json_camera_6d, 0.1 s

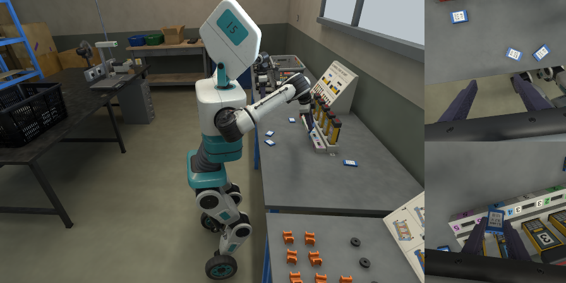R 570 -94 1331, 42 72 55, 42 -69 59, 37. L 321 -260 1460, 14 85 51, -12 53 -84, 81. Base. Camera 1595, -6 -85 -53
{"right": {"position": [0.570, -0.094, 1.331], "rotation": [-0.806, 0.018, 0.592, 0.417, -0.693, 0.589], "gripper": 0.037}, "left": {"position": [0.321, -0.260, 1.460], "rotation": [0.983, -0.057, -0.174, -0.118, 0.528, -0.841], "gripper": 0.081}, "base": [0.000, 0.000, 0.000]}

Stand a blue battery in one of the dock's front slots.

{"right": {"position": [0.587, -0.104, 1.338], "rotation": [-0.807, 0.311, 0.503, 0.230, -0.619, 0.751], "gripper": 0.027}, "left": {"position": [0.290, -0.270, 1.487], "rotation": [0.990, -0.003, -0.140, -0.117, 0.530, -0.840], "gripper": 0.081}, "base": [0.000, 0.000, 0.000]}
